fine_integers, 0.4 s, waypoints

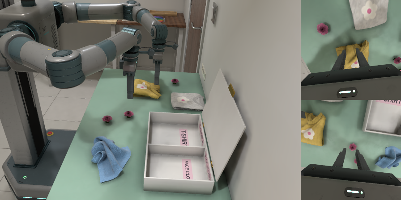R 550 -231 123, 0 0 -100, -1 -100 0, 39. L 664 10 66, 0 -7 -100, -2 -100 7, 40. Base. Camera 659 -1222 723, -2 84 -54, 100 4 4
55011,-23132,12303,-31388,95,29,3901,66366,1034,6570,30675,-354,66,4036,0,0,0

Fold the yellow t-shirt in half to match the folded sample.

55012,-23136,12294,-31389,94,23,3901,66364,1666,4372,30681,86,78,4053,2,-4,0
